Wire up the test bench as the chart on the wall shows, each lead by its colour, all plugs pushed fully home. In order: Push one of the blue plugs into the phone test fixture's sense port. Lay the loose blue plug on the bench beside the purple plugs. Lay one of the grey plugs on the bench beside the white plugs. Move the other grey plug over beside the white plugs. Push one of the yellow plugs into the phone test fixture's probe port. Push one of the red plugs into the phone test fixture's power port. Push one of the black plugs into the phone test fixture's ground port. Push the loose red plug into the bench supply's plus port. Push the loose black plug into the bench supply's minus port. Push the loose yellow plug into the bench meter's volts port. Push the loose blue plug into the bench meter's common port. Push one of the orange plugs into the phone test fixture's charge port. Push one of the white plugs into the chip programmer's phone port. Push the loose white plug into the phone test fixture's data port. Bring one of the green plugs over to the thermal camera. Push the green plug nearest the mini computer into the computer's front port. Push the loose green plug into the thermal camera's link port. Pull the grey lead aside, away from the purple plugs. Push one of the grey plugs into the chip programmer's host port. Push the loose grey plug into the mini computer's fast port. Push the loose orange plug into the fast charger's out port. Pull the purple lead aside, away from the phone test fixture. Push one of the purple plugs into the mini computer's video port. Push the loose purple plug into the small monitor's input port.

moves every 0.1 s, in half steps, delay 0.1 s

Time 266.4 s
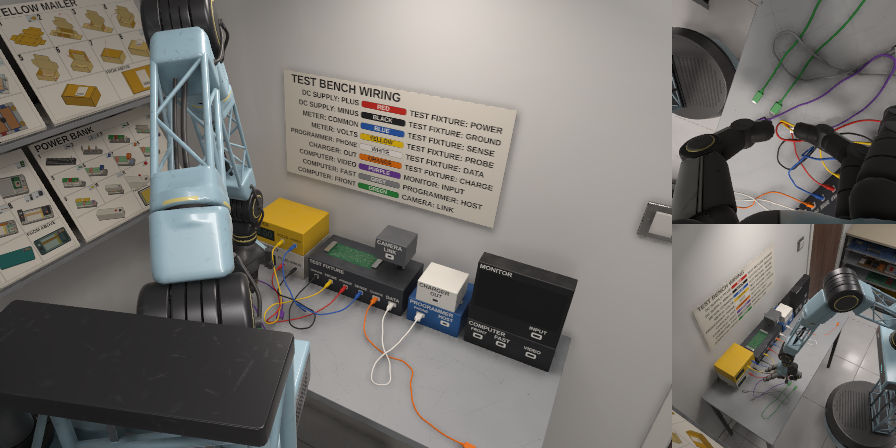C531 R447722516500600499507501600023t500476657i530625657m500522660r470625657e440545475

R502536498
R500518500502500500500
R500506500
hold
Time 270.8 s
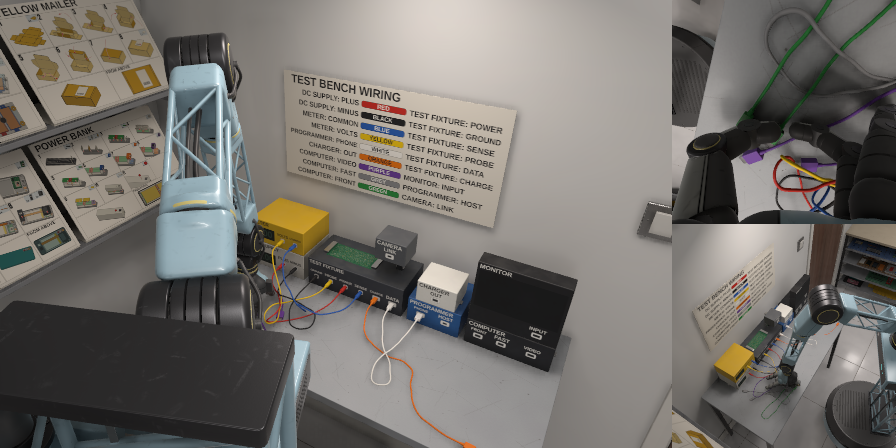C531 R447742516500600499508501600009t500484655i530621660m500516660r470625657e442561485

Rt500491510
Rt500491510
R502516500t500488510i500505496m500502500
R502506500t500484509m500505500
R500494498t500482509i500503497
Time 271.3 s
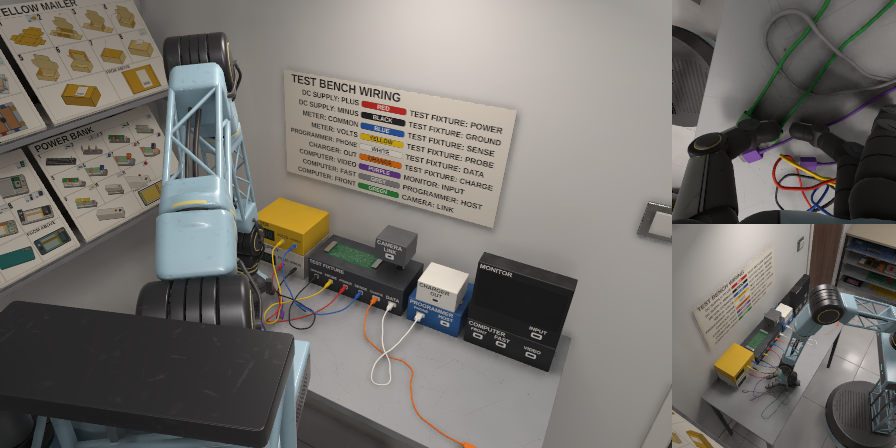C531 R447741516500600500508500600013t500482658i530624657m500518660r470625657e442560484

R500490498502508500500t500482508
R498490498502518500500t500485506
R498496502500524500500
R498496504500524502500t500505495
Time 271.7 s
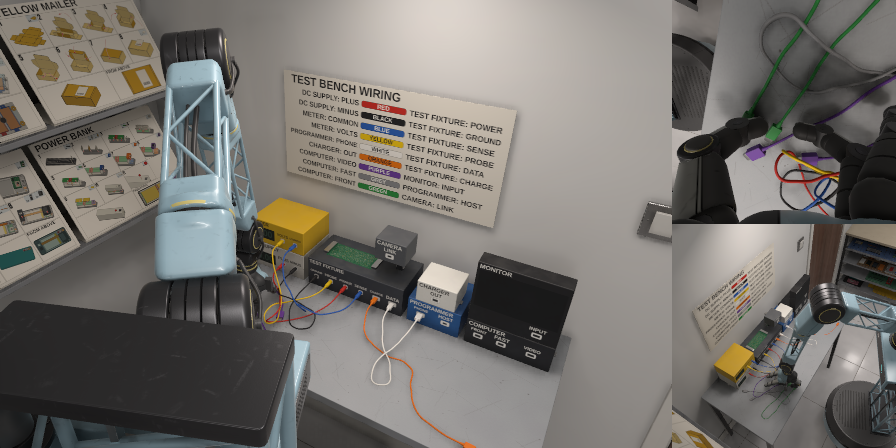C531 R446739516500600500519500598033t500465665i530625657m500521660r470625657e440559483

Rt500510494
R500498498500506500500t500510494
hold
Rt500503498
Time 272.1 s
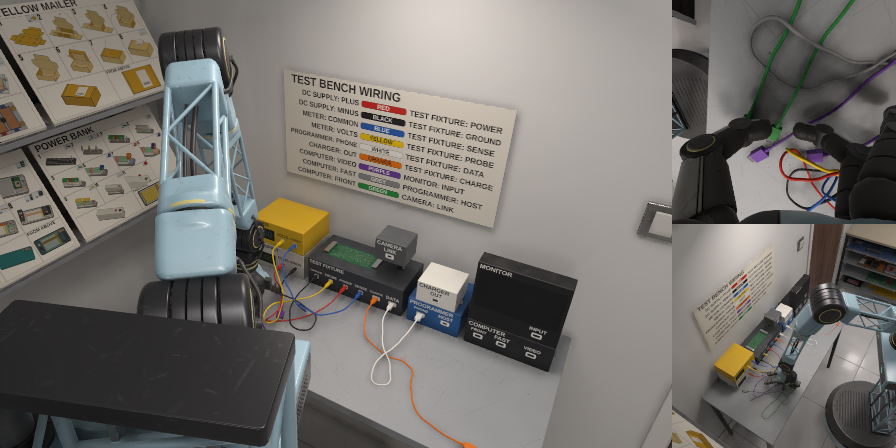C531 R446739516500600500525500597024t500474659i530625657m500521660r470625657e440558483

hold
R500502500
R500510500
R500518498
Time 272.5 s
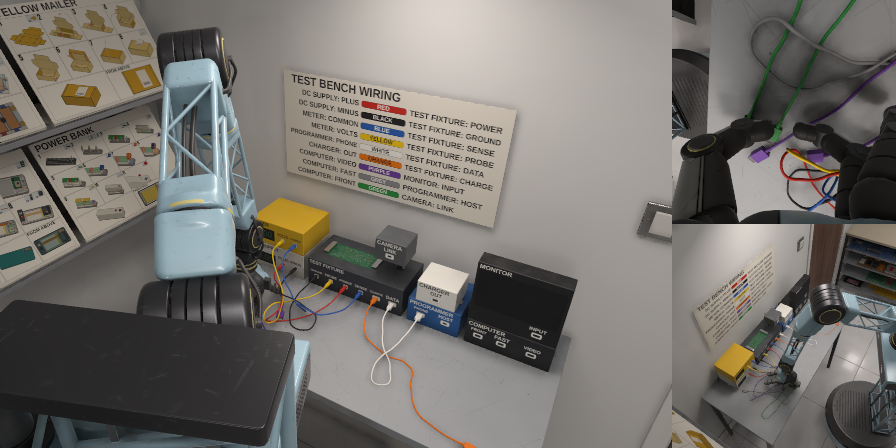C531 R446739516500600500525500597022t500476658i530625657m500521660r470625657e440559483

R500520498
R500516500
R500516500
R500516502
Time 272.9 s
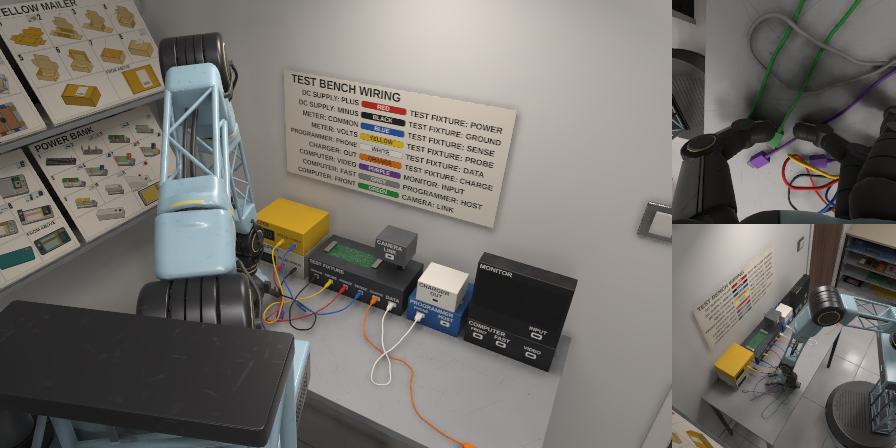C531 R446742516500600499525501597020t500478655i530625657m500521660r470625657e440561484

R500514502
Rt500498504
Rt500497505
Rt500497506
Rt500496507
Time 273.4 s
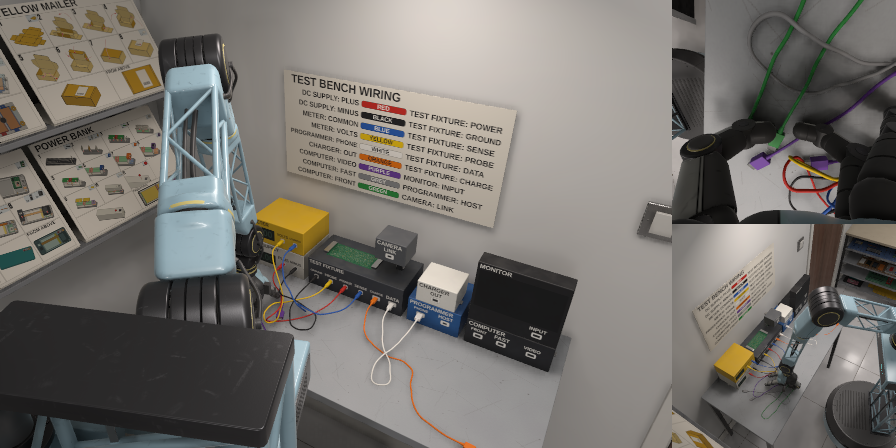C531 R446742516500600499525501597020t500478654i530625657m500521660r470625657e440561484

Rt500496508
Rt500495508
Rt500494509
hold
Rt500493509
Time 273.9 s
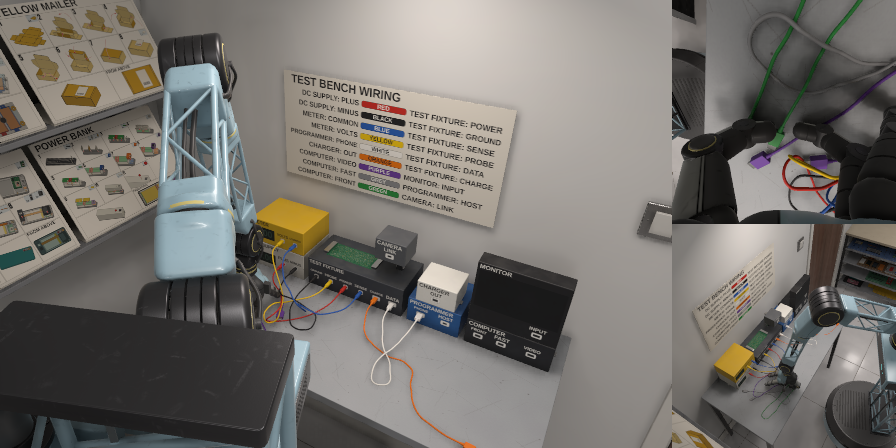C531 R446742516500600499525501597020t500478656i530625657m500521660r470625657e440561484

R502514502t500493509
R500494502t500492509
R498470498504500500500t500492509
R492444484506506500500
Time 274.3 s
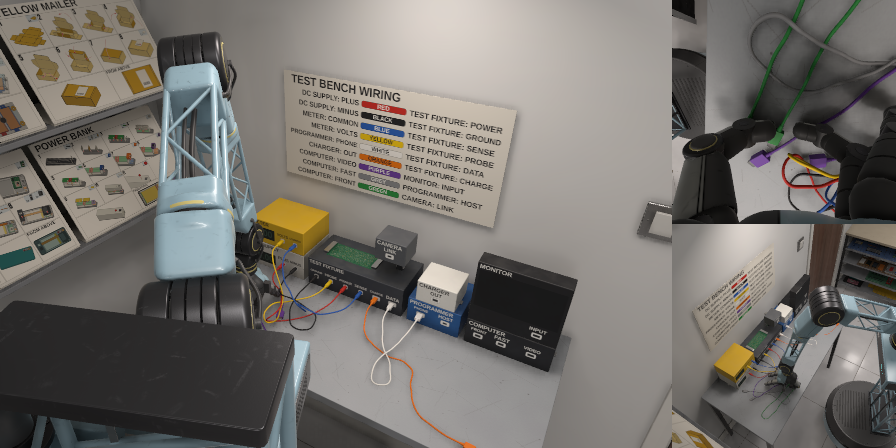C531 R446740516500600499525501597023t500475661i530625657m500521660r470625657e439558483

R485422470510510498500t500500498
R477428459514514496500t500504494
R473452455514514494500t500505494
R483488470508510496500t500503496
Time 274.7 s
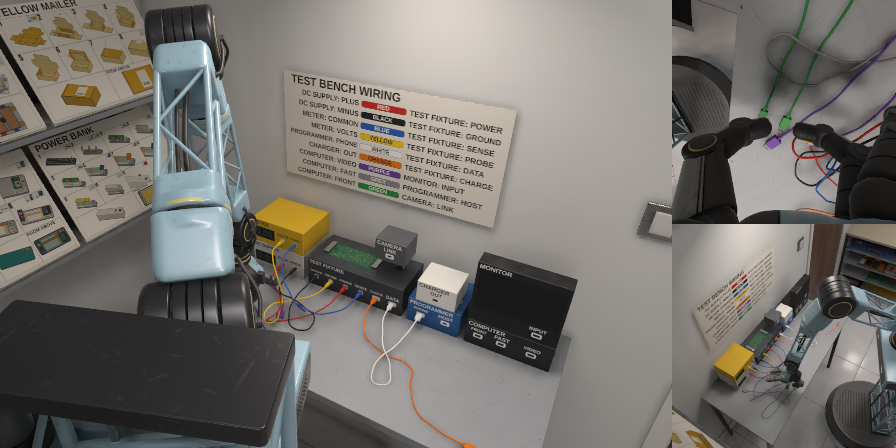C531 R442726509503600509534491594023t500475660i530625657m500521660r470625657e436544474

R494510488
R502516500
hold
hold
